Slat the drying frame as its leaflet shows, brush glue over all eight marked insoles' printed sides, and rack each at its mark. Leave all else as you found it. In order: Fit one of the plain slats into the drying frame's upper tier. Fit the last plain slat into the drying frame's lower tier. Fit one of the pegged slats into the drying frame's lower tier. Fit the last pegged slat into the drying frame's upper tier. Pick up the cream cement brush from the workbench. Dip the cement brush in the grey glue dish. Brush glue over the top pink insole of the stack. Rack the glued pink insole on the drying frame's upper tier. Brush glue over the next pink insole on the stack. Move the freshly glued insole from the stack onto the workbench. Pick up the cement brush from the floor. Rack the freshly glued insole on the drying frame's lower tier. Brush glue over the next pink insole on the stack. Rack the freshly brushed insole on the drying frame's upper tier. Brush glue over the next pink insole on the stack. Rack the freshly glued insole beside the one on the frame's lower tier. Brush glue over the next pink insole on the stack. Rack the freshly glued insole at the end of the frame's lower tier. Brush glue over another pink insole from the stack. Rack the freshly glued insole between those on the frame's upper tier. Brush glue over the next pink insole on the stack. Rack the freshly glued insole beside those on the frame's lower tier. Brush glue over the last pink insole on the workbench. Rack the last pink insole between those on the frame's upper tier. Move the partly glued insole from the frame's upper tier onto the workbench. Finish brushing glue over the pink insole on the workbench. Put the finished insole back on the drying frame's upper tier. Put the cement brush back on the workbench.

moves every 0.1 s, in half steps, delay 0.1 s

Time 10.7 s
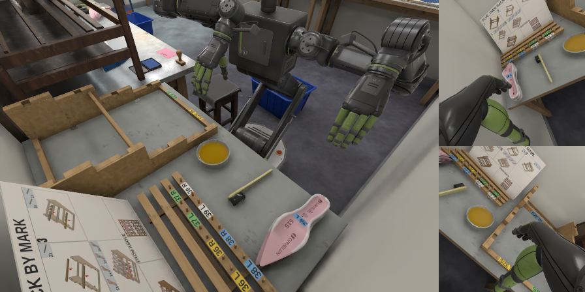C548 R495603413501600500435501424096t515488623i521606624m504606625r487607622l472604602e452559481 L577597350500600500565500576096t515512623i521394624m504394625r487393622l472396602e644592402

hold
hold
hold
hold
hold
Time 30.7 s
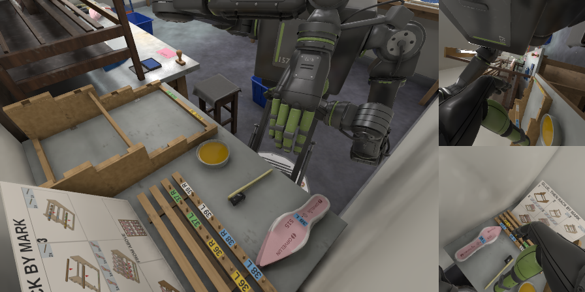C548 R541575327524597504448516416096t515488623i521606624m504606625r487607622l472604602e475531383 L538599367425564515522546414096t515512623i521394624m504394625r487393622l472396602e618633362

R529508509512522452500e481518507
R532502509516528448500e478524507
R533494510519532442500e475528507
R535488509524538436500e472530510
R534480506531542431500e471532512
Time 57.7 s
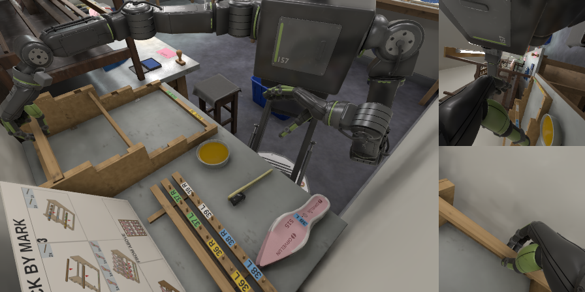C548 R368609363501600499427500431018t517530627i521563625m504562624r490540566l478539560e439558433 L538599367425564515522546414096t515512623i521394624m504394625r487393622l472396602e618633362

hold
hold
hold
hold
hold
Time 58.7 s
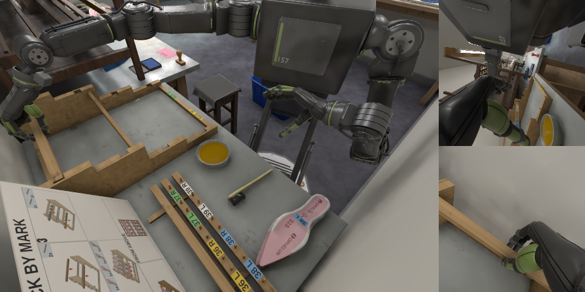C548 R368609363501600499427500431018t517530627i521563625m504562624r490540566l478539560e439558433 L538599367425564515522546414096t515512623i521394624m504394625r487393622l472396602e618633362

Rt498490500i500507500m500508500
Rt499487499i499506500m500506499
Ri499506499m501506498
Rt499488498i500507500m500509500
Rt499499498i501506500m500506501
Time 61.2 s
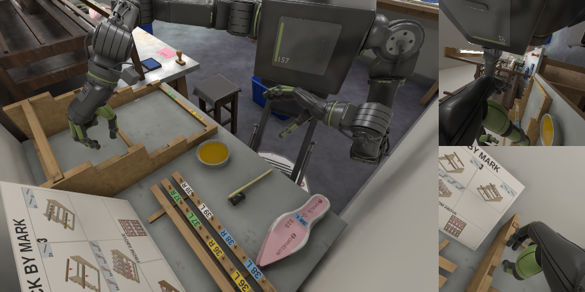C548 R431597340500600500424500435028t515526624i523568626m506568625r490540566l479539560e440548433 L538599367425564515522546414096t515512623i521394624m504394625r487393622l472396602e618633362

R588514433
R583524435
R581534435
R575546435
R569554436e534520418
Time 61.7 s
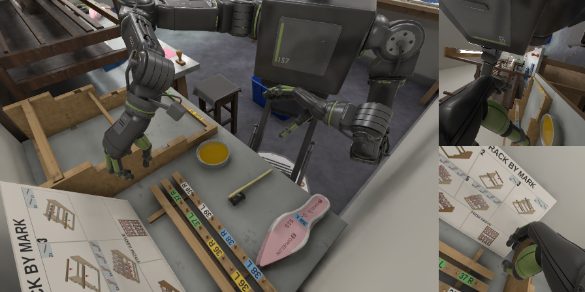C548 R453606322500600500424500435028t515526624i523568626m506568625r490540566l479539560e446549411 L538599367425564515522546414096t515512623i521394624m504394625r487393622l472396602e618633362

R568558437500502500500e540520421
R568560437e547528419
R567560439e551532423
R565558440e555538428
R560554443498502499500e558538434
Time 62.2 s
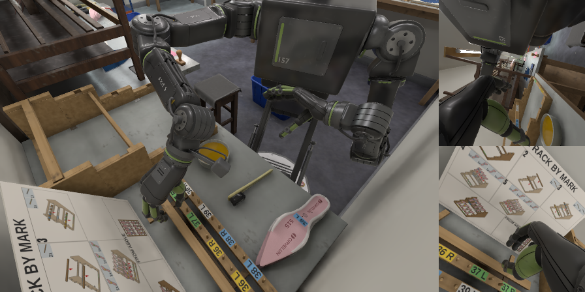C548 R471622304500600500423500436028t515526624i523568626m506568625r490540566l479539560e459557389 L538599367425564515522546414096t515512623i521394624m504394625r487393622l472396602e618633362

R553550451e558536442
R539534465e544524459
R523518480 Le500500500
R508504494
R503498500
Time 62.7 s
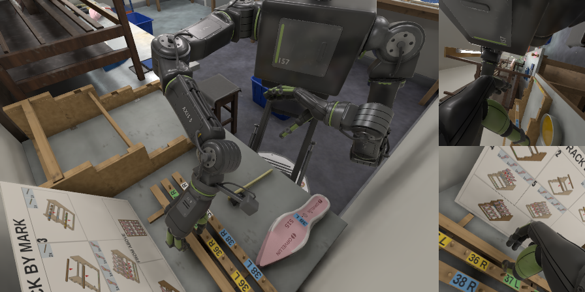C548 R480631296500600500423500437028t515526624i523568626m506568625r490540566l479539560e469562380 L538599367425564515522546414096t515512623i521394624m504394625r487393622l472396602e618633362

hold
hold
hold
hold
R497498503
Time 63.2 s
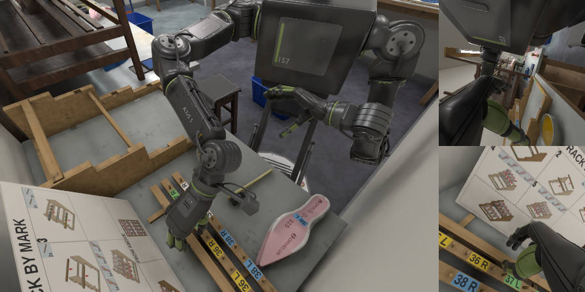C548 R480631296500600500423500437028t515526624i523568626m506568625r490540566l479539560e469562380 L538599367425564515522546414096t515512623i521394624m504394625r487393622l472396602e618633362

hold
R497498503
hold
hold
hold
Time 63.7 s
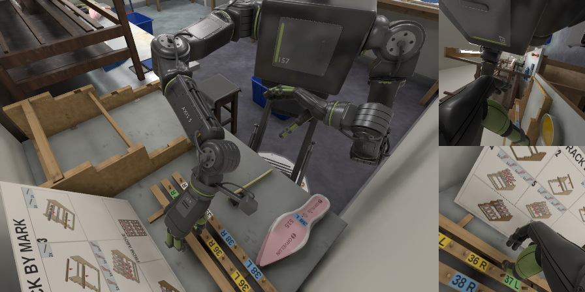C548 R480631296500600500423500437028t515526624i523568626m506568625r490540566l479539560e469562381 L538599367425564515522546414096t515512623i521394624m504394625r487393622l472396602e618633362

hold
hold
hold
hold
hold
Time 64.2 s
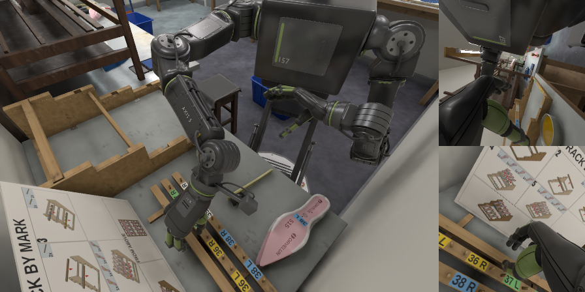C548 R480631296500600500423500437028t515526624i523568626m506568625r490540566l479539560e469562381 L538599367425564515522546414096t515512623i521394624m504394625r487393622l472396602e618633362

hold
hold
hold
hold
hold
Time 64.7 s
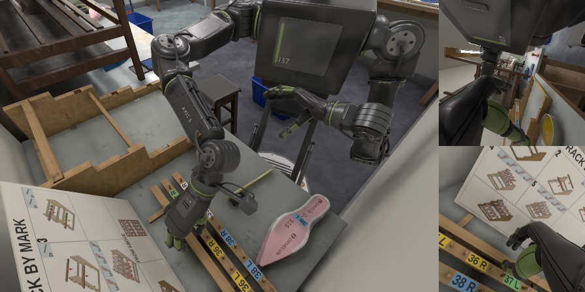C548 R480631296500600500423500437028t515526624i523568626m506568625r490540566l479539560e469562381 L538599367425564515522546414096t515512623i521394624m504394625r487393622l472396602e618633362

hold
hold
hold
hold
hold
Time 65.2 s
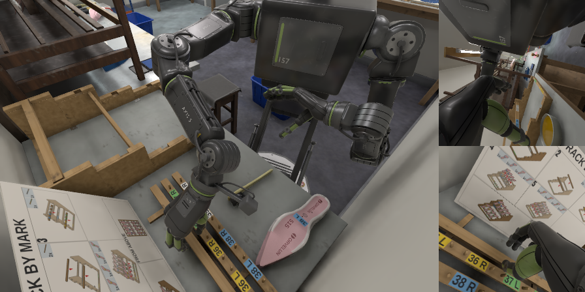C548 R480631296500600500423500437028t515526624i523568626m506568625r490540566l479539560e469562381 L538599367425564515522546414096t515512623i521394624m504394625r487393622l472396602e618633362

hold
hold
hold
hold
hold
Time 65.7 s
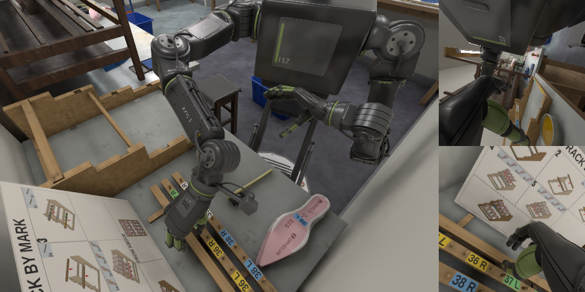C548 R480631296500600500423500437028t515526624i523568626m506568625r490540566l479539560e469562381 L538599367425564515522546414096t515512623i521394624m504394625r487393622l472396602e618633362

hold
hold
hold
hold
hold
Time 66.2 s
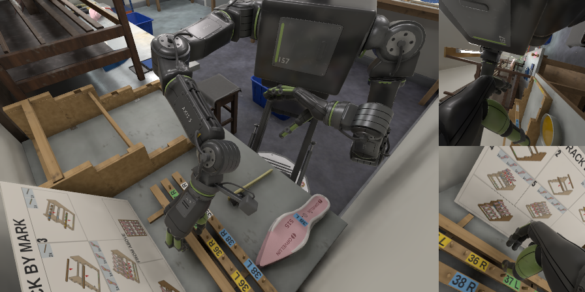C548 R480631296500600500423500437028t515526624i523568626m506568625r490540566l479539560e469562381 L538599367425564515522546414096t515512623i521394624m504394625r487393622l472396602e618633362

hold
hold
hold
R500514503
R499530502
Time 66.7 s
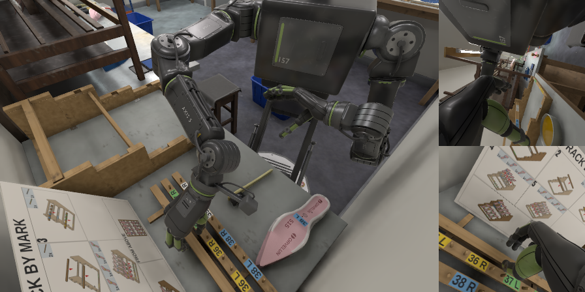C548 R480632296500600500423500437028t515526624i523568626m506568625r490540566l479539560e469563381 L538599367425564515522546414096t515512623i521394624m504394625r487393622l472396602e618633362

R498536499
R498536499
R496528499
R494518500
R497508500
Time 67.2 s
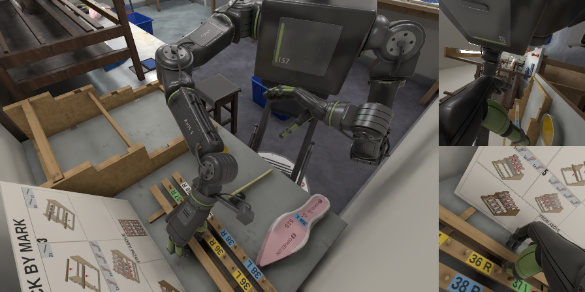C548 R479641295500600500423500437028t515526624i523568626m506568625r490540566l479539560e471568380 L538599367425564515522546414096t515512623i521394624m504394625r487393622l472396602e618633362

hold
Rt500499500
hold
hold
Rt501508500i498496500m498497500
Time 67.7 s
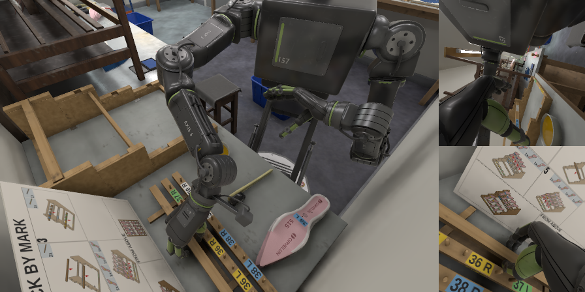C548 R479641295500600500423500437028t515526624i523568626m506568625r490540566l479539560e471569380 L538599367425564515522546414096t515512623i521394624m504394625r487393622l472396602e618633362

Rt500512501
Ri498497500m498497500
Rt500507500
Ri499497499m499497499
Ri499495498m500496499
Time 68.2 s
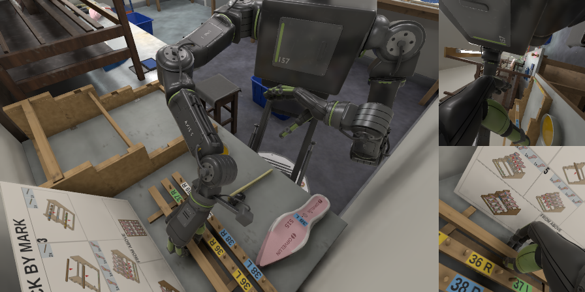C548 R479641295500600500423500437019t515533626i521567626m504566626r490540566l479539560e471569380 L538599367425564515522546414096t515512623i521394624m504394625r487393622l472396602e618633362

Ri499493498m500494498
Ri499492498m501494498
Rm501494497
Ri500493498
hold
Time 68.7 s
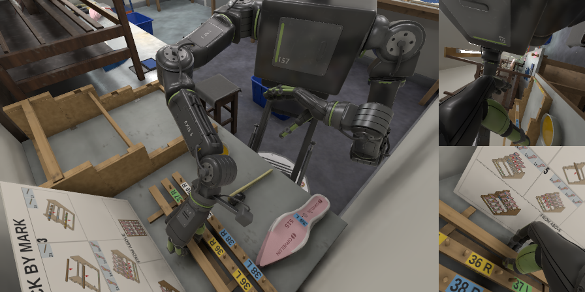C548 R479641295500600500423500437018t515531626i520564625m504563624r490540566l479539560e471569380 L538599367425564515522546414096t515512623i521394624m504394625r487393622l472396602e618633362

hold
R500472503
R505444507
R526430522
R551432545500498500500e481456513
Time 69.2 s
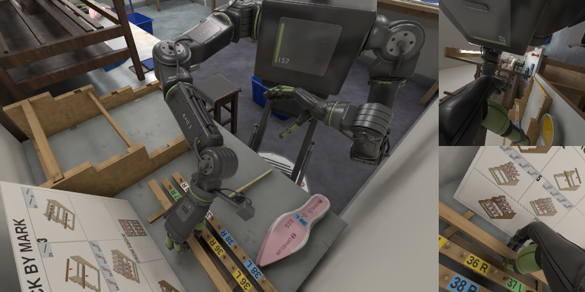C548 R481632297500600499423500437018t515530626i521563625m504563624r490540566l479539560e468564381 L538599367425564515522546414096t515512623i521394624m504394625r487393622l472396602e618633362

R569442561e484458512 Le502498504
R569456570502498501500e485468514
R534474583500498503500e469478529
R491482593496498505500e450482552 Le498500496
R454490595495500506500e439486569
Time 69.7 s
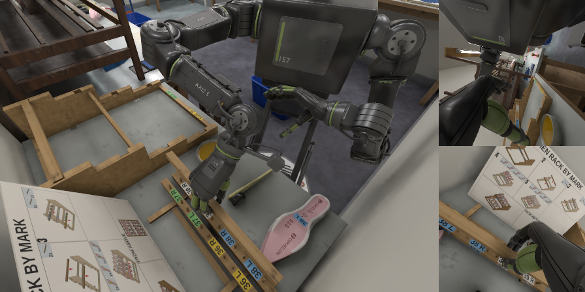C548 R491622317498600497424497435018t515530626i521563625m504563624r490540566l479539560e460555389 L538599367425564515522546414096t515512623i521394624m504394625r487393622l472396602e618633363

R436498595495500506500e435496584
R431498591495500506500e440496591
R432500590495500506500e446500596
R434500588496500507500e453504600
R432498587495502506500e460500606
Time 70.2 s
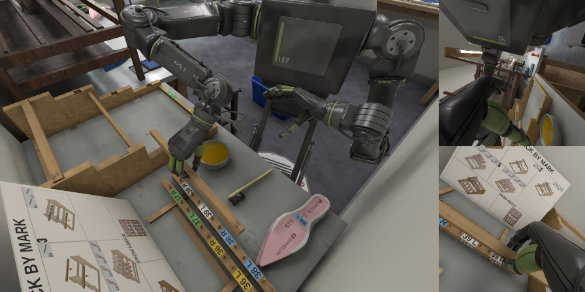C548 R473621341492599491424488436018t515530626i521563625m504563624r490540566l479539560e444554414 L538599367425564515522546414096t515512623i521394624m504394625r487393622l472396602e618633363

R432500590495502506500
R432498590493500508500
R434498588493500508500
R434500588495500506500
R435498587495500506500
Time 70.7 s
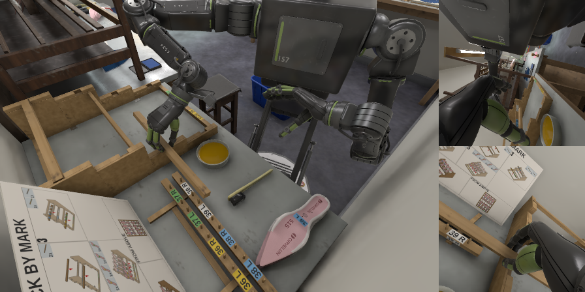C548 R453622365486598485425480437018t515530626i521563625m504563624r490540566l479539560e439558450 L538599367425564515522546414096t515512623i521394624m504394625r487393622l472396602e618633363

R434498588495500509500
R434498588493500508500
R434498588493500508500e562526636
R433496585493500508500e572530624
R435498584495502506500e576524611
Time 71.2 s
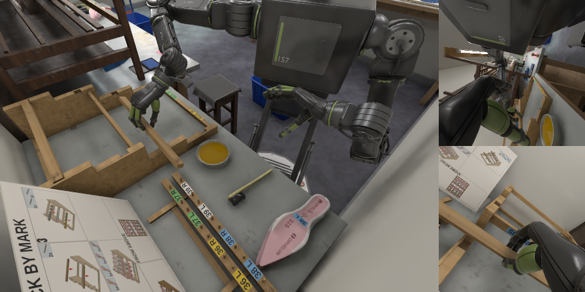C548 R434622389480596480427472438018t515530626i521563625m504563624r490540566l479539560e452565488 L538599367425564515522546414096t515512623i521394624m504394625r487393622l472396602e618634362

R444500576496502505500e570514585
R452504567497500503500
R460504552
R469502539
R483500522
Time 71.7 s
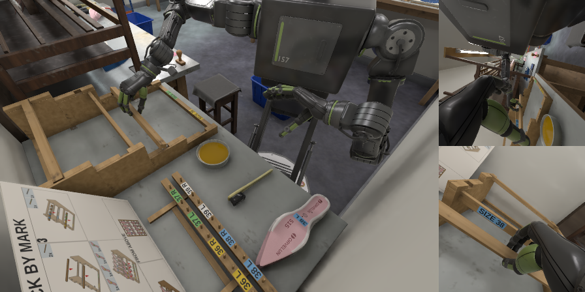C548 R422623405478595478427469439018t515530626i521563625m504563624r490540566l479539560e466566503 L538599367425564515522546414096t515512623i521394624m504394625r487393622l472396602e618633362

R496498507499502502500
R501498498
R503498497
hold
hold
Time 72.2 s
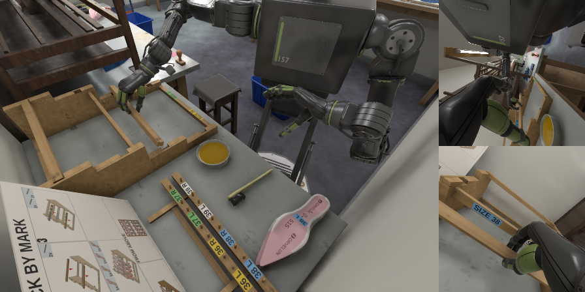C548 R421623406477595478427468439018t515530626i521563625m504563624r490540566l479539560e467566504 L538599367425564515522545414096t515512623i521394624m504394625r487393622l472396602e618633362

hold
hold
hold
hold
hold
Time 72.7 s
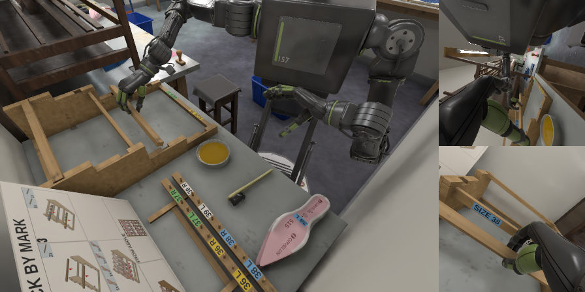C548 R421623406477595478427468439018t515530626i521563625m504563624r490540566l479539560e467566504 L538599367425564515522545414096t515512623i521394624m504394625r487393622l472396602e618633362

hold
hold
hold
hold
hold
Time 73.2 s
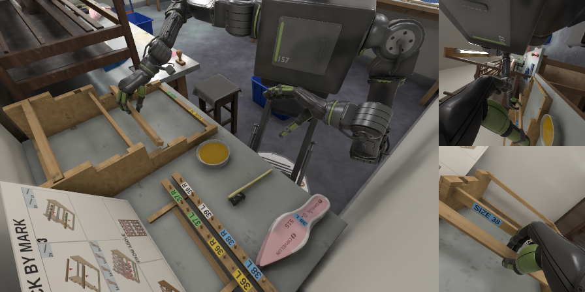C548 R421623406477595478427468439018t515530626i521563625m504563624r490540566l479539560e467566504 L538599367425564515522545414096t515512623i521394624m504394625r487393622l472396602e618633362

hold
hold
hold
hold
hold
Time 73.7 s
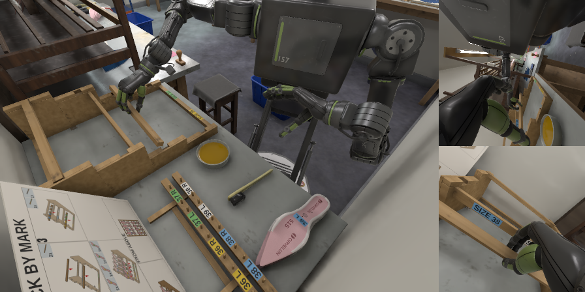C548 R421623406477595478427468439018t515530626i521563625m504563624r490540566l479539560e467566504 L538599367425564515522545414096t515512623i521394624m504394625r487393622l472396602e618633362

hold
hold
R501498498501498498500
R503498497507496492500
R504500495510496485500
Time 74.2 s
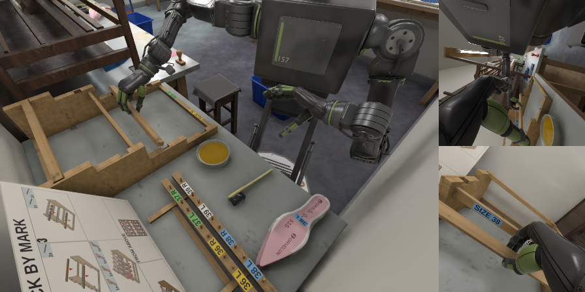C548 R421623406480596479427471438018t515530626i521563625m504563624r490540566l479539560e466565503 L538599367425564515522545414096t515512623i521394624m504394625r487393622l472396602e618633362

R504500495513496482500
R504500495513494485500
R504506495508496491500
R503510497
R503510500
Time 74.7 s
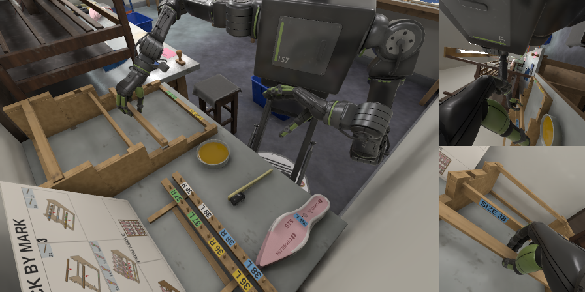C548 R422625406492599487427485434018t515530626i521563625m504563624r490540566l479539560e462561500 L538599367425564515522545414096t515512623i521394624m504394625r487393622l472396602e618633362

R502506501
R497502503
R493500508
R495500509
R499502504502500501500
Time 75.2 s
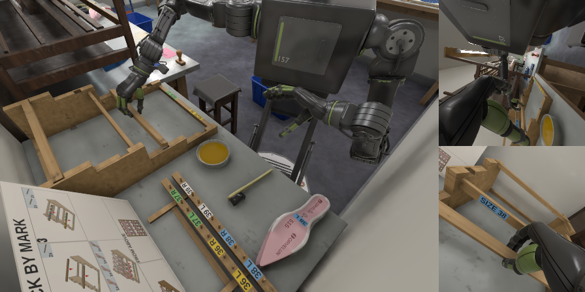C548 R421626407491599487427485433018t516530626i521563625m504563624r490540566l479539560e462561500 L538599367425564515522545414096t515512623i521394624m504394625r487393622l472396602e618633362

R502504501503500503500
R503504500
R504502501505500497500
R507500501509500492500
R504500498514500483500
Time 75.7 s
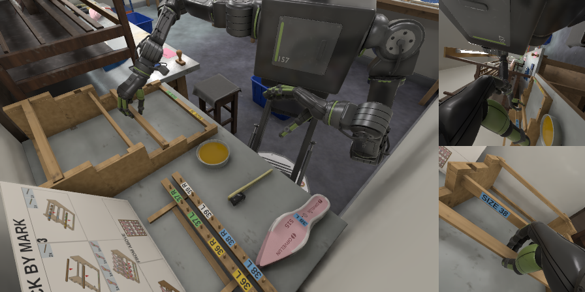C548 R422628408493599492427489433018t516530626i521563625m504563624r490540566l479539560e461560499 L538599367425564515522545414096t515512623i521394624m504394625r487393622l472396602e618633362

R500500494518500479500
R498504493520500477500
R498506493518500479500
R497508492513500485500
R497506495507500492500
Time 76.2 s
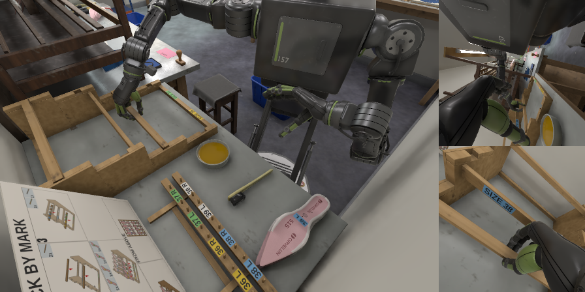C548 R422630407512599508427514433018t516530626i520563625m504563624r490540566l479539560e454559491 L538599367425564515522546414096t515512623i521394624m504394625r487393622l472396602e618633362

R498502496503500497500
hold
hold
hold
hold
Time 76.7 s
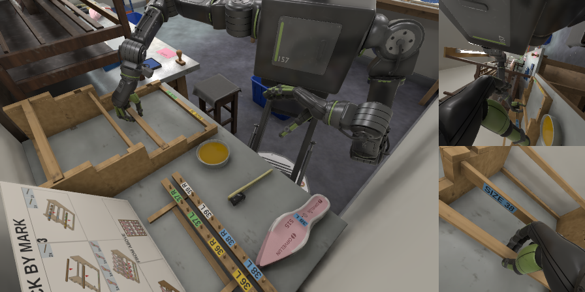C548 R421630407514599509427516433018t515529626i520562625m504562624r490540566l479539560e453559490 L538599367425564515522545414096t515512623i521394624m504394625r487393622l472396602e618633362

hold
R501498498
hold
R503498497
hold
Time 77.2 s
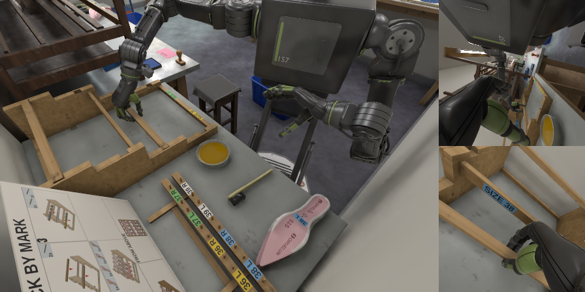C548 R421630406514599509427516433018t515529626i520562624m504562624r490540566l479539560e453559489 L538599367425564515522545414096t515512623i521394624m504394625r487393622l472396602e618633362

hold
hold
hold
hold
hold
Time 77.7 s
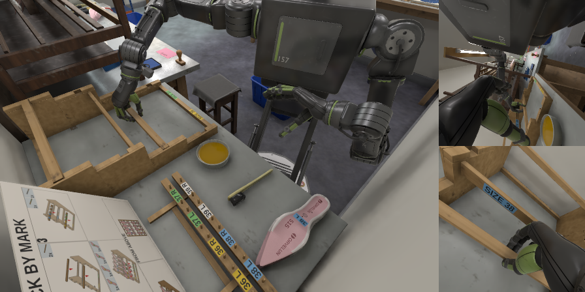C548 R421630406514599509427516433018t515529626i520562624m504562624r490540566l479539560e453559489 L538599367425564515522545414096t515512623i521394624m504394625r487393622l472396602e618633362

hold
hold
hold
hold
hold
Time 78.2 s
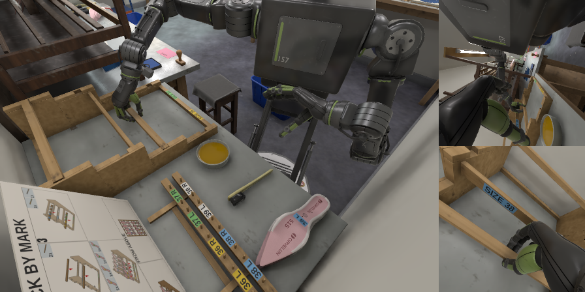C548 R421630406514599509427516433018t515529626i520562624m504562624r490540566l479539560e453559489 L538599367425564515522545414096t515512623i521394624m504394625r487393622l472396602e618633362

hold
hold
hold
hold
hold
